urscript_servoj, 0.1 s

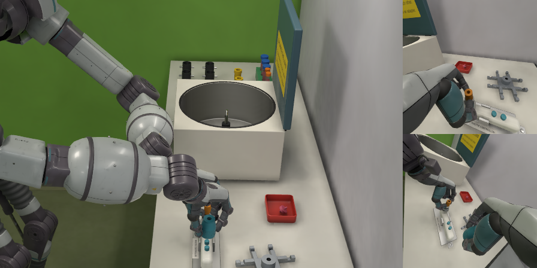R joints 108 49 -105 81 117 -44 -42, 807 -251 195, 0 1 -100, 50 86 0, 30, tips 22 29 153, 30 78 154, 6 80 155. L joints 65 13 -66 93 4 -95 120, 764 -89 98, 34 -29 -89, -62 -78 2, 10, tips 24 -36 134, 26 -76 136, 9 -56 78. Torso joints 512. Base. Camera 1110 -1410 1215, -23 82 -53, 96 29 3
servoj([1.8849, 0.8639, -1.8275, 1.4102, 2.0434, -0.7727, -0.7302]) # right
rq_move(191) # right
set_thumb([0.022, 0.029, 0.153]) # right
set_index([0.030, 0.078, 0.154]) # right
set_middle([0.006, 0.080, 0.155]) # right
servoj([1.1372, 0.2275, -1.1453, 1.6226, 0.0694, -1.6664, 2.0981]) # left
rq_move(235) # left
set_thumb([0.024, -0.036, 0.134]) # left
set_index([0.026, -0.076, 0.136]) # left
set_middle([0.009, -0.056, 0.078]) # left
set_torso([0.512])
set_base([0.000, 0.000, 0.0000])

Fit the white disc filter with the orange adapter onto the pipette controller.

servoj([1.8844, 0.8640, -1.8271, 1.4094, 2.0440, -0.7730, -0.7310]) # right
rq_move(224) # right
set_thumb([0.020, 0.041, 0.150]) # right
set_index([0.029, 0.076, 0.154]) # right
set_middle([0.007, 0.071, 0.152]) # right
servoj([1.1327, 0.2270, -1.1460, 1.6176, 0.0665, -1.6595, 2.0994]) # left
rq_move(255) # left
set_thumb([0.024, -0.044, 0.130]) # left
set_index([0.027, -0.068, 0.132]) # left
set_base([0.000, 0.000, 0.0001])
